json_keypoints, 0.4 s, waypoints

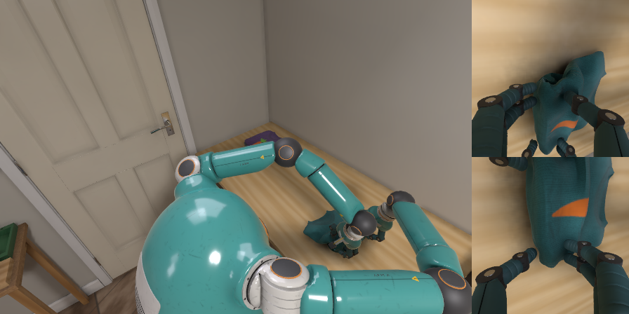R 561 -134 812, 1 35 -94, 11 93 34, 39, tips 0 -29 145, 12 28 147, -12 27 146. L 438 -119 813, 13 33 -93, 12 93 35, 39, tips 0 29 146, 12 -28 146, -12 -28 146. Base. Camera -89 -435 1654, 36 72 -59, 84 -52 -12
{"right": {"points": [560.3, -175.9, 924.9, 557.7, -161.8, 802.2, 564.4, -106.9, 822.5], "thumb": [0.0, -28.6, 145.4], "index": [11.5, 27.6, 146.7], "middle": [-11.5, 27.4, 146.2]}, "left": {"points": [421.5, -158.8, 925.4, 441.2, -91.5, 823.6, 434.2, -146.4, 803.1], "thumb": [0.0, 28.6, 145.6], "index": [11.5, -27.6, 146.4], "middle": [-11.5, -27.5, 146.4]}, "base": [0.0, 0.0, 0.000]}

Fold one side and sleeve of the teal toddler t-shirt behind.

{"right": {"points": [560.7, -182.6, 937.6, 557.5, -172.2, 814.6, 564.3, -117.2, 832.9], "thumb": [0.0, -28.6, 145.3], "middle": [-11.5, 27.7, 146.3]}, "left": {"points": [420.9, -165.8, 938.2, 440.0, -102.0, 834.1, 433.0, -157.1, 815.6], "thumb": [0.0, 29.0, 145.3], "index": [11.5, -27.8, 146.3], "middle": [-11.5, -27.3, 146.3]}, "base": [0.0, 0.1, 0.000]}
